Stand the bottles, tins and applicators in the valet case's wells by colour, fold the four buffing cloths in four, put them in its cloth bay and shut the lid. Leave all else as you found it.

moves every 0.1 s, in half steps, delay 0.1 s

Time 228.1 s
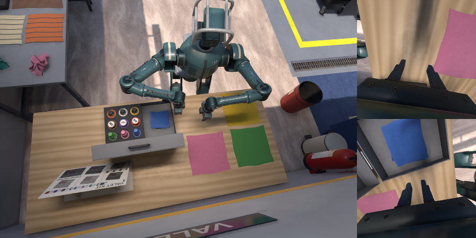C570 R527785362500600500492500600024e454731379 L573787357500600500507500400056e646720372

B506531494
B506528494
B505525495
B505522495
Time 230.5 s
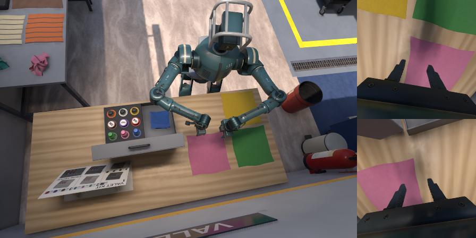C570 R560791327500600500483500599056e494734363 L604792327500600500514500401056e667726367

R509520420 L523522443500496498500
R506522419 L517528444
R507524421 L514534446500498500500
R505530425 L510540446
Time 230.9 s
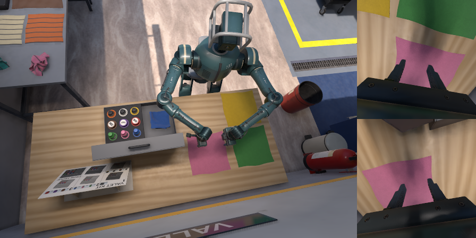C570 R562795310500600501483499598056e505738359 L608798315500600501516501401056e663731365

R504542429 L508542449
R500552436 L506542451
R499556444 L504542453
R499546456 L504534463500500498500
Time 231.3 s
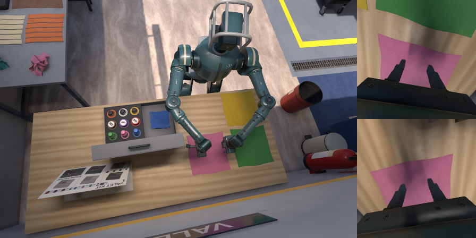C570 R562805296500600501483499598056e518744356 L609807305500600501517501401056e655739362

R501530472 L503522475
R500514486 L501510488
hold
hold
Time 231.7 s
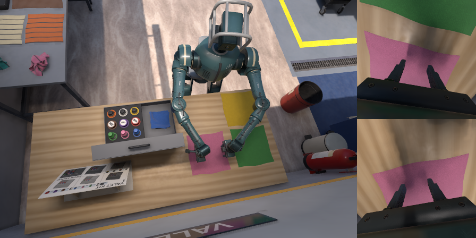C570 R562810292500600501483500598056e524746356 L609810301501600502517501401056e651741362

hold
hold
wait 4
R500518500 L502518498
R500536498 L502536498e492516499
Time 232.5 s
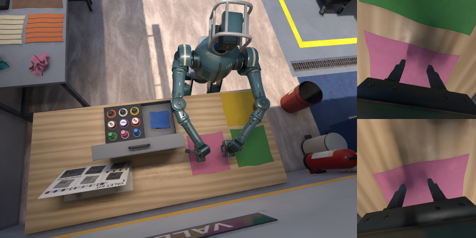C570 R562810292500600500483500599056e523747356 L609810301501600501517501401056e651742362

R500544498e514516502 L500544498e492518499
R500536498 L500536498e490514501
R502526500 L500526500e492514499
R500520500 L500520500
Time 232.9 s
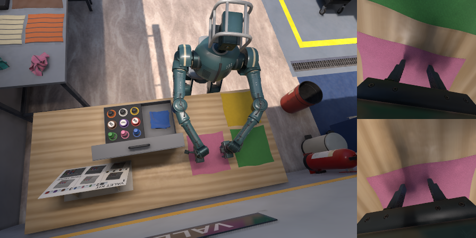C570 R562818292501600500483500599056e526750357 L610818301501600501517501401056e649745362

R500512498 L500512500
L500506500
R500504500
hold
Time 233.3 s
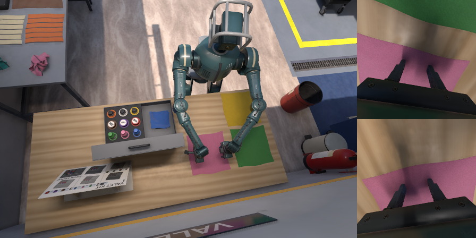C570 R562820292500600500483500599056e527751357 L610820301501600501517501401056e648746362

hold
R500504500500500500493 L500504500500500500493
hold
hold
hold
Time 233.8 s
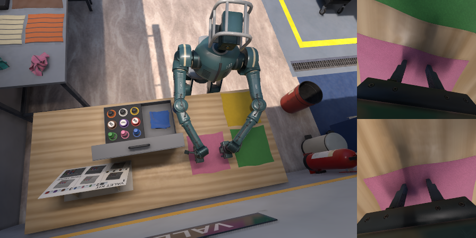C570 R562820292500600500483500598049e527751357 L610820301501600501517501401050e648746362

R498504498500500500494 L502504498500500500494
hold
hold
R500504500
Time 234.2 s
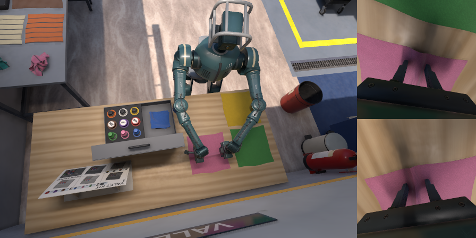C570 R562820292500600500483500598044e527751357 L610820301501600501517501401044e648746362

R500504500500500500494 L500504500500500500494
hold
hold
hold
R500504498500500500494 L500504500500500500494
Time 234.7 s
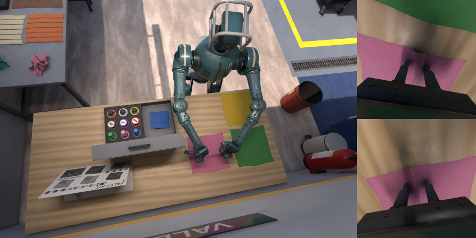C570 R562820292500600500483500598038e527751357 L610820301501600501517501401038e648746362

hold
R500504500
hold
R500504500500500500494 L502504498500500500494
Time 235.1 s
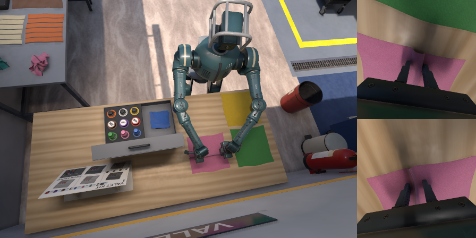C570 R562820292500600500483500598032e527751357 L610820301501600501517501401032e648746362

hold
L500504500
hold
R500504500500500500494 L500504500500500500494
hold
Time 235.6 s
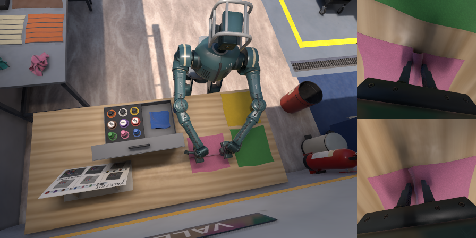C570 R562820292500600500483500598022e527751357 L610820301501600501517501401022e648746362

hold
hold
R498504498500500500494 L502504500500500500494
hold
hold
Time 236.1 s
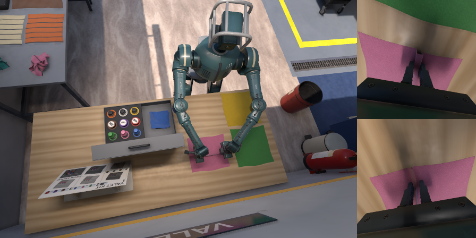C570 R562820292500600500483500598014e527751357 L610820301501600501517501401015e649746362

R500504500
R500504500500500500495 L502504500500500500494
hold
R498504500500500500497
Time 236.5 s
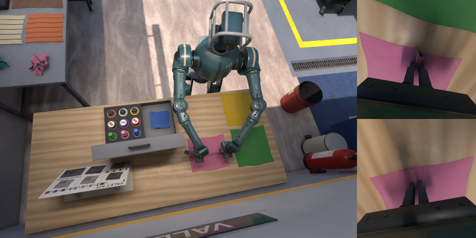C570 R562820292501600500482500598009e527751357 L610820301500600501517501401012e649746362

hold
R498504500502500500497 L502504500502500500496
hold
L500504500500500500497
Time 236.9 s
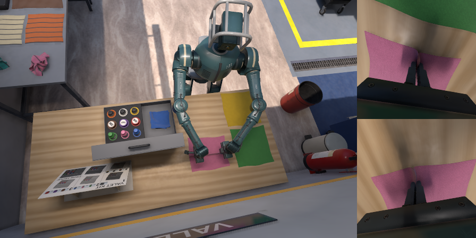C570 R562820292501600501482500598002e527751357 L610820301500600502517502401006e648747362

R498504500500500502500
L502504500
R500504500500500500504
L502504500500500498497
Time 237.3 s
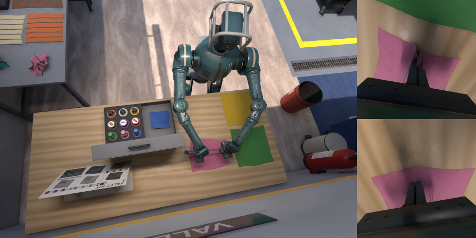C570 R562820292500600500482500598002e527751357 L609820301500600501517501401003e649746362

hold
hold
L502504500502500500504
hold
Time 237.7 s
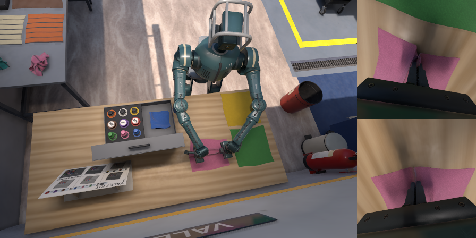C570 R562820292501600500482500598002e527751357 L609820301501600501517501401003e648746362

L502504500500500500500
hold
hold
R500494500 L502492500
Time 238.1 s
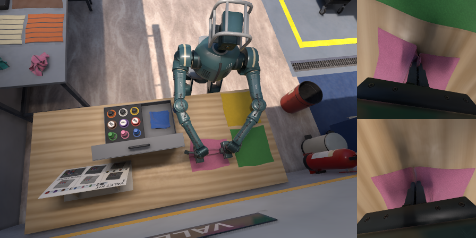C570 R562820292501600500482500598002e527751357 L609820301501600501516501401003e648746362

R500480500 L504478502
R502460502 L506460501
R504448503 L504448503
R505444505 L507444505
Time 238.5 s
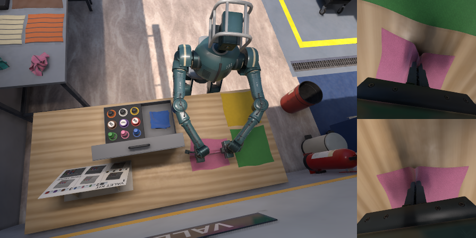C570 R563813292501600500482500598002e525748356 L610813301501600501517501401003e651742362

R505444509 L507446509
R506446513 L506446513e523462505
R508446515e486468498 L506446515
R508448517e484466500 L508448519
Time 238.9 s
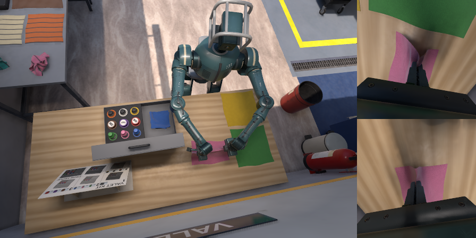C570 R564801295500600500482500598002e521741356 L612801304501600501516501401003e656735363

R509450521 L509450521
R507452525 L507452525
R506454530 L506454532
R506458536 L505458538
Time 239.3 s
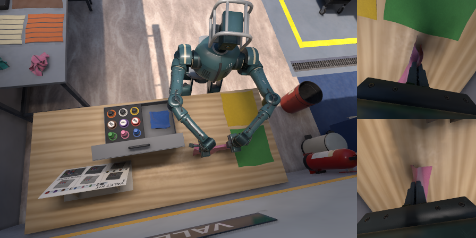C570 R566790300501600500482500598002e516736356 L613791309501600501517501401003e662729365

R505464542 L505464542
R503470546 L501472546
R502478548e469482508 L502476548
R501486540 L501484538e522484514
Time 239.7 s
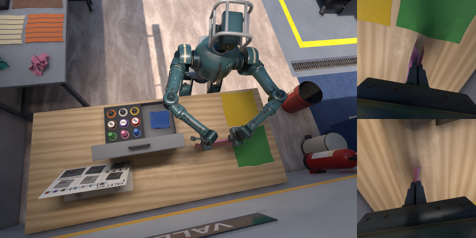C570 R567784309500600500482500598002e509732358 L614785319501600501517501401003e670725368

R501490526 L501490526502500502500
R499494512 L499496512
hold
hold
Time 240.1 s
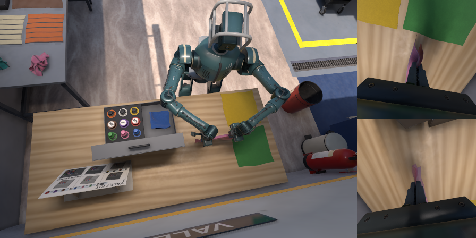C570 R567782313500600500482500598002e507731359 L614783322500600502517502401003e672723369

L500500500
hold
hold
hold
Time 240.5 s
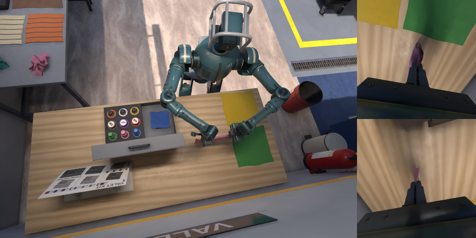C570 R567783313500600501482500598002e507731359 L614783322501600502517502401003e671723369

hold
hold
hold
hold
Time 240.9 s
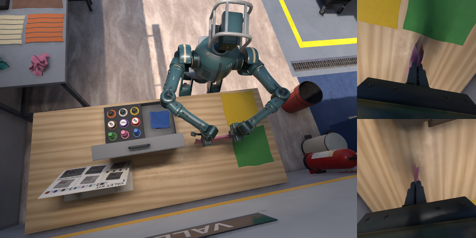C570 R567783313500600501482500598002e507731359 L614783322501600502517502401003e672723369

hold
hold
hold
hold
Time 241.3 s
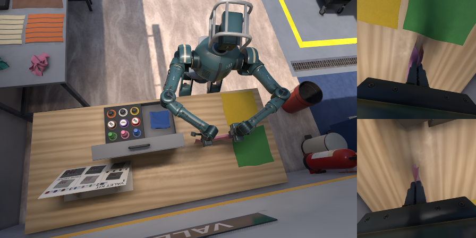C570 R567783313500600501482500598002e507731359 L614783322501600502517502401003e672723369

hold
hold
hold
hold
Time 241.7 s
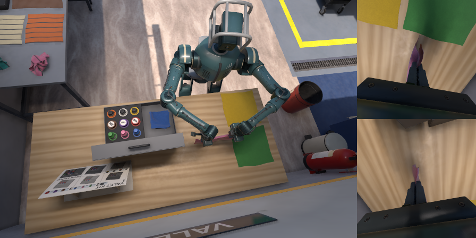C570 R567783313500600500482500598002e507731359 L614783322501600502517502401003e672723369

hold
hold
hold
hold
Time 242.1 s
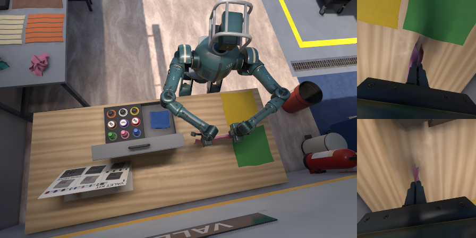C570 R567783313500600500482500598002e507731359 L614783322501600502517502401003e672723369

hold
hold
hold
hold
R499506506 L499506506498500500500
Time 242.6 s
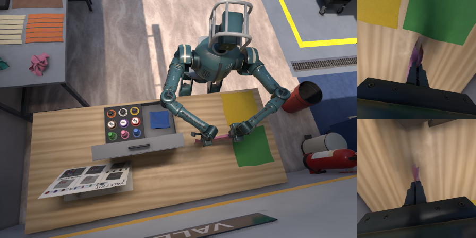C570 R567783313500600500482500598002e507731359 L614783322501600502517502401003e671723369

R498514514498500500500 L498512514
R497522523496500498500 L497520523496500498500
R495526529494500499500 L493526529494500499500
R494528531492500499500 L494530531492500499500
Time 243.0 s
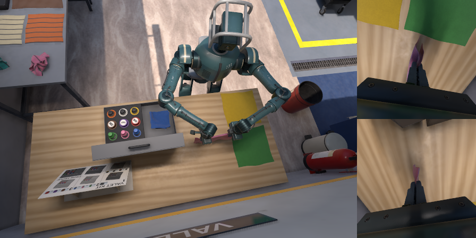C570 R566787317501600498482503598002e503733360 L613787326501600498516498401003e674724370

R496528533492500499500 L494528531492500499500
R496528533490500499500 L494528531492500497500
R494528531490500497500 L494528533490500497500
R494528531490500497500 L494528533490500499500
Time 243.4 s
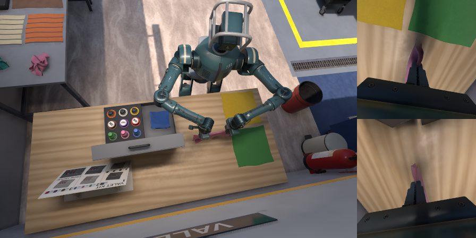C570 R565793324502599490483510598002e496735362 L612793333503600491516491402003e677725371

R496528531492500497500 L496528531490500499500e509498505
R496528531492500499500 L496528531492500499500
R496526531490500499500 L494528531492500497500
R496528531490500499500 L494528531490500497500
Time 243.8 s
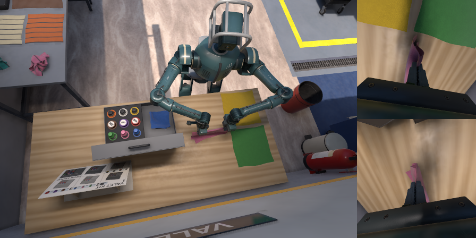C570 R564798331503599483483517597002e491738364 L611799340504599484516484403003e678726372

R494528531490500499500 L494528531490500499500
R494528531492500499500e481508508 L494528531492500499500
R496528531492500497500e483504508 L496528531492500497500
R496528531492500497500e485510508 L496528531490500497500e495506495
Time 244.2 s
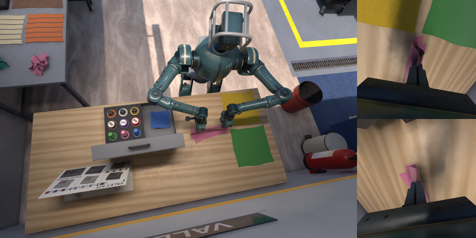C570 R563804337505597476483524596002e488740366 L610805346505597477516477404003e678727371

R496528531490500499500 L494528531492500499500
R494528531492500499500 L494530533492500499500
R494528531492500499500 L494530531492500499500
R494528533492500499500 L494528531492500499500
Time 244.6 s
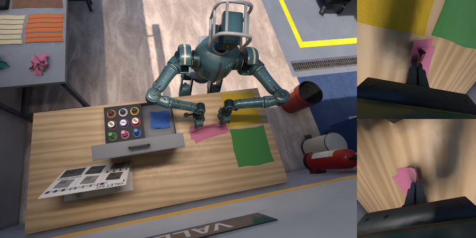C570 R561810344506595470483530594002e485743368 L609811353506595471516470406003e676730370

R496528531492500499500 L494526531492500499500
R497522523494500499500 L497522525494500499500
R498514514496500498500 L498516516496500498500
hold
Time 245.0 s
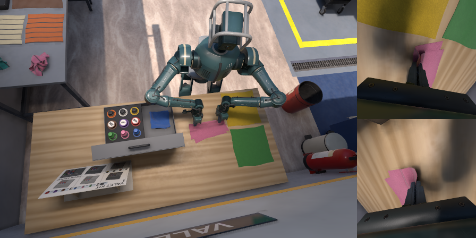C570 R561815349507594466484535592002e484747369 L608815358506594466515466407003e673734368

R498502504
R500500500
hold
R500500500500500500528 L500500500500500500528
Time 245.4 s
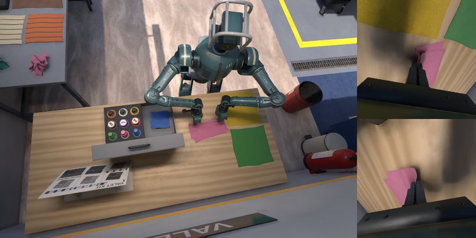C570 R561815349507594466484535592002e484747369 L608816358506594466515465407003e673734368

hold
R500500500
hold
hold
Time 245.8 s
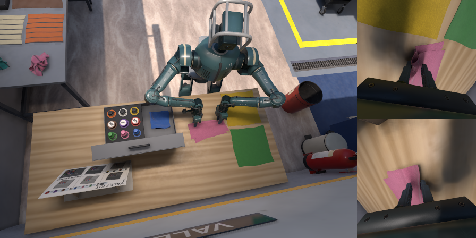C570 R561815349507594466484535592030e484747369 L608816358506594466515465407031e673734368

hold
R500498500 L500498500
R498492504 L498492504502500500500
R499482508502500502500 L499482508504500500500
R497470512506500503500 L497470510506500501500
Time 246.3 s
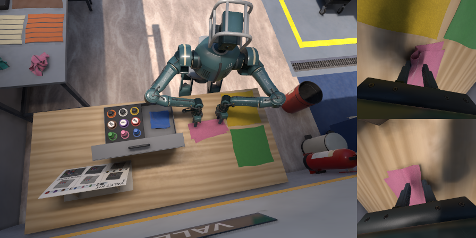C570 R560813350506594466484535592030e483746369 L608814359507594467515467407031e673733368

R499462510510500503500 L499460510510500503500
R500458500514500502500 L500458502514500502500
R501460490519500504500 L501460492519500504500
R502462484521500504500 L502462482521500504500
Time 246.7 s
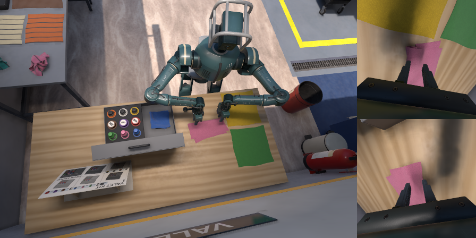C570 R560805350504597476483525595030e484741368 L608806360505597477516477404031e676728370

R504466479523500503500 L503464477521500504500e516478512
R504472483518500502500e511478493 L504472481516500502500e505486507
R503480488510500501500 L503482488510500503500e505490505
R501490494504500500500 L502492496e506496503
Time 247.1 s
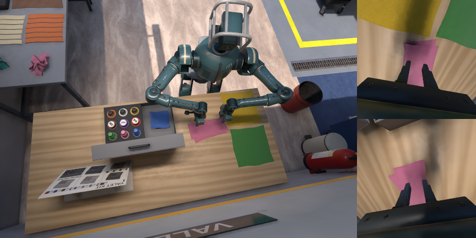C570 R561799347503599488483512598030e486737367 L608800356503599489516489402031e679725372

hold
hold
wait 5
L498502498
hold
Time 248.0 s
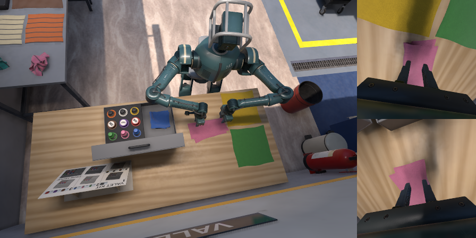C570 R561799347503599488483512598030e486736367 L608799356502599489516489402031e679725372

L500500500
hold
L504502500500496502529
L506508499500492504500
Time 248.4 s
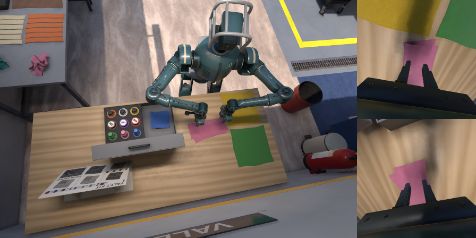C570 R561799347503599488483512598030e486736367 L608800356502599489516489402031e679725373

L510516501501484508500
L514522502502478514500
L518526502504474518500
L518528502504472518500
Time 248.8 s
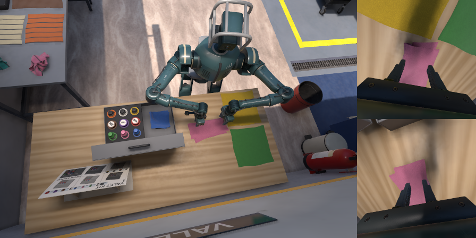C570 R561799347503599488483512598030e486736367 L611803356496599490530492405060e685729376

L518528502502470516500
L518526500502472516500
L516522500502476514500
L512516501501482510500
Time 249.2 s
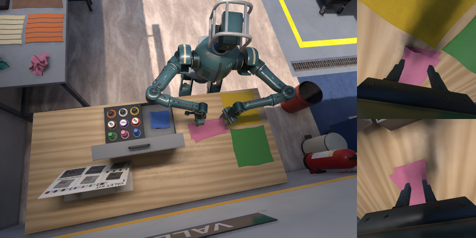C570 R561799347503599488483512598030e486736367 L614809356486599490549498413060e692735381

L508520501501490506500
L504530500
L502538498
L500538500
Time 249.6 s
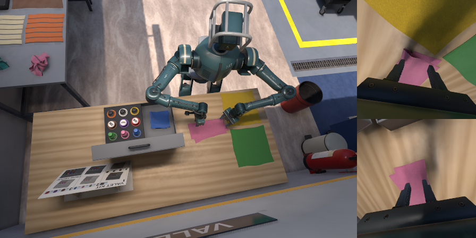C570 R561799347503599488483512598030e486736367 L616814356483598490555501416060e694738382

L500530500e493508493
L498520500
L500512498
L500510500
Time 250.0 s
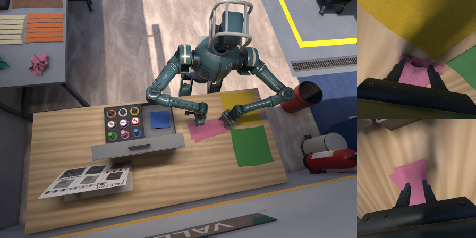C570 R561799347503599488483512598030e486736367 L615819356483598490555501416060e693740381

hold
hold
hold
L502510498498504498506
L501510494498508498511
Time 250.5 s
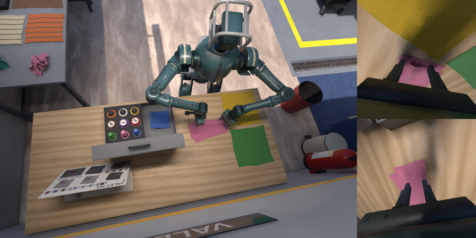C570 R561799347503599488483512598030e486737367 L615819356483598490554501416060e693740381

L501510492500510498500
L500512496500510500507
L501510494498510500500
L501510494498508498506
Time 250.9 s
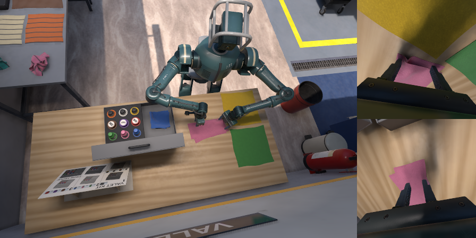C570 R561799347503599488483512598030e486736367 L615819355482598492548502413077e693740381

L501510494500508498500
L501510494500508498506
L503510492498508498500
L503510494498506498506
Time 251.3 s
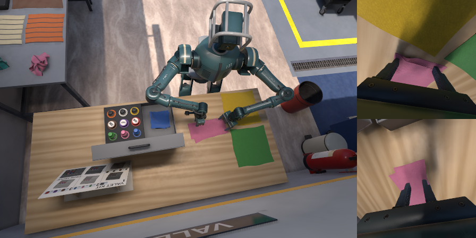C570 R561799347503599488483512598030e486736367 L615819354481598493543502410089e692740381

L503510492498506498500
L501510494500506498506
L503510492498506498500
L503510494498506498500
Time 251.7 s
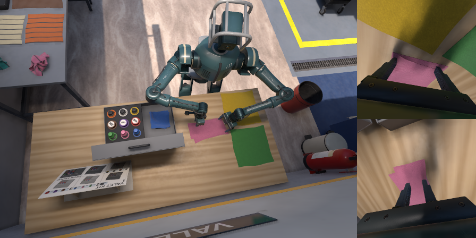C570 R561799347503599488483512598030e486736367 L615819352481598494539502408100e692740380

hold
hold
hold
hold
R504502502500508500500 L504500498
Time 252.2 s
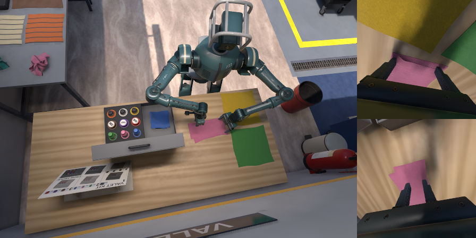C570 R561799347503599488483512598030e486736367 L615819352481598494538502407100e692740380

R507502505500516498500 L503490496
R511504509502524498500 L499474494498502498500
R511504511502530496520 L497462492498508500493
R514504512499534494500 L493466489500516500500
